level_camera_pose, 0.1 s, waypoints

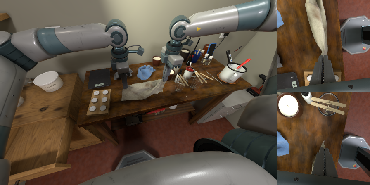R 156 377 416, 0 100 1, 25 0 -97, 2. L -76 376 358, 0 100 0, 25 0 -97, 3. Base. Head -14 50. Camera 676, 0 77 64, 100 0 0
R539594354500600501525500403002 L481594339500600500525500403003 B500500500 E500500

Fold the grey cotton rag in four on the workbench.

R540594354500600501525500403000 L480594339500600500525500403000
